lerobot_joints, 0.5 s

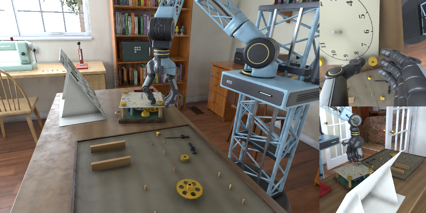R joints 64 49 76 126 -60 58 -106, 547 -51 100, 0 0 -100, -90 43 0, 37, tips 0 -31 176, 30 28 178, 0 30 179, -30 28 178. Torso joints 475. Base. Camera 912 663 396, -42 -83 -38, -89 45 2
{"j1.pos": 64.1, "j2.pos": 49.0, "j3.pos": 76.3, "j4.pos": 126.4, "j5.pos": -59.6, "j6.pos": 58.1, "j7.pos": -106.3, "grip.pos": 25, "thumb_x.pos": 0.0, "thumb_y.pos": -31.0, "thumb_z.pos": 175.7, "index_x.pos": 30.3, "index_y.pos": 28.1, "index_z.pos": 177.9, "middle_x.pos": 0.0, "middle_y.pos": 29.7, "middle_z.pos": 178.6, "ring_x.pos": -30.3, "ring_y.pos": 27.6, "ring_z.pos": 177.9, "t1.pos": 475.3, "forward.pos": 0.0, "left.pos": 0.0, "turn_left.pos": 0.0}

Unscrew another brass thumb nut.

{"j1.pos": 61.7, "j2.pos": 42.0, "j3.pos": 70.9, "j4.pos": 126.4, "j5.pos": -53.0, "j6.pos": 52.2, "j7.pos": -76.3, "grip.pos": 25, "thumb_x.pos": 0.0, "thumb_y.pos": -31.6, "thumb_z.pos": 175.6, "index_x.pos": 30.3, "index_y.pos": 28.8, "index_z.pos": 178.0, "middle_x.pos": 0.0, "middle_y.pos": 29.4, "middle_z.pos": 178.5, "ring_x.pos": -30.3, "ring_y.pos": 29.0, "ring_z.pos": 177.9, "t1.pos": 475.3, "forward.pos": 0.0, "left.pos": 0.0, "turn_left.pos": 0.0}
